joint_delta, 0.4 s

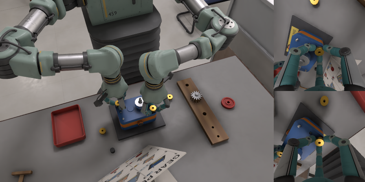R joints 95 34 -104 120 -120 93 48, 416 -125 93, 0 1 -100, -99 -17 -1, 25, tips 0 -21 146, 18 11 145, -17 9 146. L joints 81 12 -83 93 -138 117 99, 484 -5 92, 0 0 -100, 53 85 0, 24, tips 0 20 145, 17 -9 145, -19 -10 146. Torso joints 321. Base. Camera 864 -162 763, -57 15 -80, 31 95 -5

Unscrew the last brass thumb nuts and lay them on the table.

R465506545501464549788486t500507497i491494496m511495495 L535502452497566440228485t500493497i490505495m511506495 B500500500
